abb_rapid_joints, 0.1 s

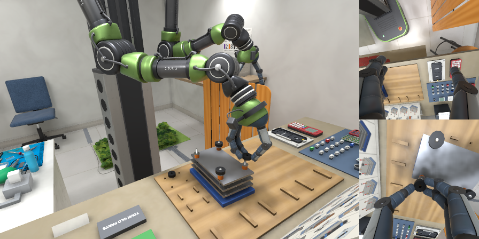R joints -23 15 75 -14 -50 -159, 601 -28 123, 4 1 -100, -99 -11 -4, 16, tips 0 -17 145, 12 18 146, -12 15 146. L joints 8 -17 127 -33 -86 -129, 371 320 222, 0 0 -100, 44 90 0, 126, tips 0 75 145, 12 -74 147, -12 -74 147. Torso joints 840. Base. Camera 857 -473 429, -71 60 -37, 66 75 -7
T_ROB_R: MoveAbsJ [-22.5,15.1,75.3,-13.7,-49.9,-159.0], vmax, fine, tool0;
T_ROB_R: g_MoveTo 16.0;
T_ROB_R: Set_thumb [0.0,-16.7,145.1];
T_ROB_R: Set_index [11.5,18.4,146.0];
T_ROB_R: Set_middle [-11.5,14.5,146.2];
T_ROB_L: MoveAbsJ [7.6,-17.0,127.2,-32.6,-85.8,-128.8], vmax, fine, tool0;
T_ROB_L: g_MoveTo 126.1;
T_ROB_L: Set_thumb [0.0,75.2,145.4];
T_ROB_L: Set_index [11.5,-74.1,146.5];
T_ROB_L: Set_middle [-11.5,-74.1,146.5];
Set_torso [840.1];
Set_base [0.0,0.0,0.0];

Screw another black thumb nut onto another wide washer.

T_ROB_R: MoveAbsJ [-22.3,14.9,75.3,-13.4,-49.9,-159.2], vmax, fine, tool0;
T_ROB_R: g_MoveTo 1.3;
T_ROB_R: Set_thumb [0.0,-11.7,143.2];
T_ROB_R: Set_index [11.5,13.7,144.8];
T_ROB_R: Set_middle [-11.5,10.5,145.0];
